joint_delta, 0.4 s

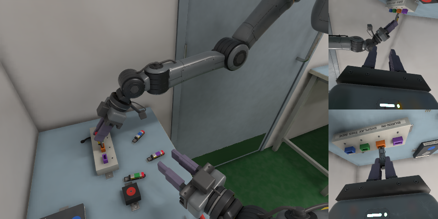R joints 39 -1 1 51 5 -53 -2, 760 -249 101, 59 -3 -80, 6 100 0, 16. L joints 40 18 -49 52 -35 38 29, 626 -10 173, 32 -95 0, 94 32 -12, 36. Torso joints 528. Base. Camera 767 232 547, -36 -71 -61, -90 44 2

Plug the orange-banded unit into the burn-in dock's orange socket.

R499500501486498514501485 L499500500501500499500500 B500500500
